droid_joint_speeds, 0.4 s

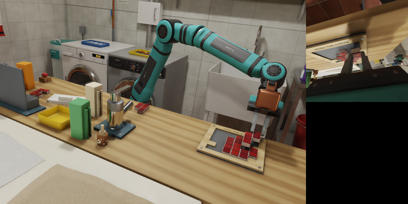R joints -58 19 86 -42 67 85, 601 621 54, 64 -15 -75, 22 98 0, 24. Camera 1385 408 441, -89 -20 -40, -25 96 8

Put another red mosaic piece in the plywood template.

[0.00, 0.00, 0.03, -0.01, -0.04, 0.01, 1.00]
